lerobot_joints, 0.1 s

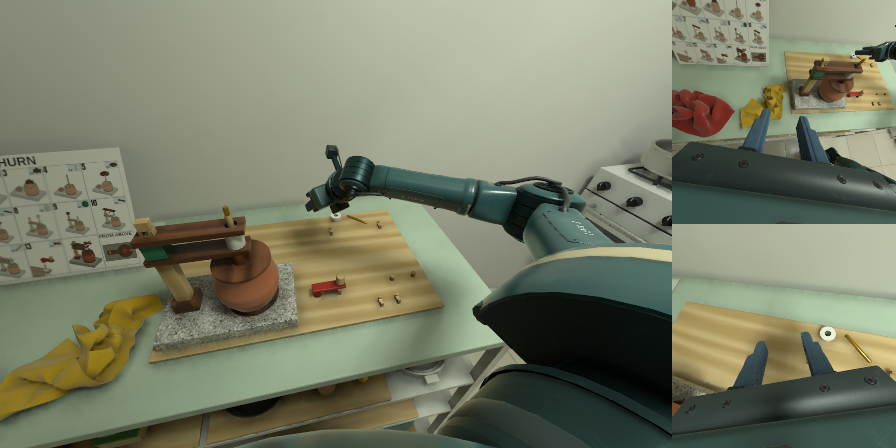R joints 61 59 -67 99 -134 54 42, 610 -314 132, 72 4 -69, 7 -100 1, 46. L joints 67 78 -23 124 -77 85 12, 399 279 390, 57 -41 -71, -58 -81 0, 36. Torso joints 441. Base. Head -32 39. Camera 102 -46 520, 66 -42 -63, -54 -84 0
{"right_j1.pos": 61.5, "right_j2.pos": 58.9, "right_j3.pos": -66.7, "right_j4.pos": 98.6, "right_j5.pos": -134.0, "right_j6.pos": 53.6, "right_j7.pos": 42.4, "right_grip.pos": 42, "left_j1.pos": 66.6, "left_j2.pos": 78.4, "left_j3.pos": -22.9, "left_j4.pos": 123.8, "left_j5.pos": -77.1, "left_j6.pos": 85.0, "left_j7.pos": 12.2, "left_grip.pos": 33, "t1.pos": 440.6, "forward.pos": 0.0, "left.pos": 0.0, "turn_left.pos": 0.0, "pan.pos": -32.3, "tilt.pos": 38.7}

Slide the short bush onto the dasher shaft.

{"right_j1.pos": 58.6, "right_j2.pos": 59.2, "right_j3.pos": -67.8, "right_j4.pos": 93.0, "right_j5.pos": -140.8, "right_j6.pos": 51.0, "right_j7.pos": 51.4, "right_grip.pos": 42, "left_j1.pos": 67.1, "left_j2.pos": 78.0, "left_j3.pos": -23.0, "left_j4.pos": 123.6, "left_j5.pos": -77.1, "left_j6.pos": 85.5, "left_j7.pos": 12.3, "left_grip.pos": 33, "t1.pos": 438.7, "forward.pos": 0.0, "left.pos": 0.2, "turn_left.pos": 0.0, "pan.pos": -32.3, "tilt.pos": 38.7}
